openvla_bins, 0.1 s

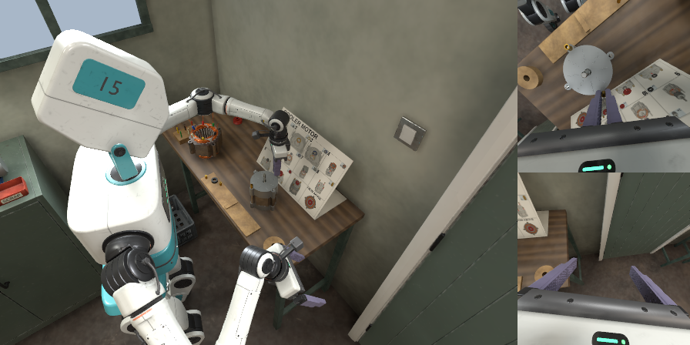R 144 304 904, 58 40 71, 32 70 -64, 128. L 74 -6 1317, 0 68 73, -15 -72 68, 10. Camera 1891, 0 -68 -73

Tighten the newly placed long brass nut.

128 128 128 128 128 128 255 128 128 128 128 128 128 48
